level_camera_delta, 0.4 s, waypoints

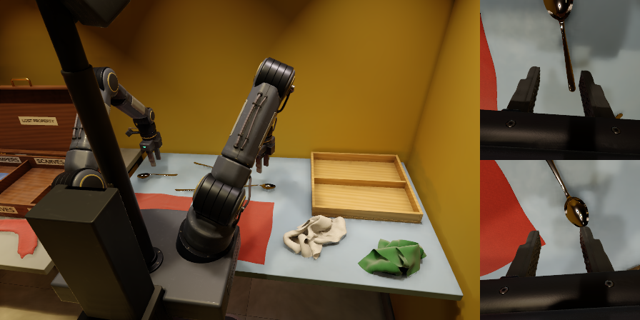R 43 721 1012, -3 100 2, 56 0 83, 43. L -433 756 1153, 0 100 0, 21 0 98, 43. Base. Camera 1634, -4 56 83, 100 7 0

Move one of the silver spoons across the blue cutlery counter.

R470560529499452496494 L472526511500473500494
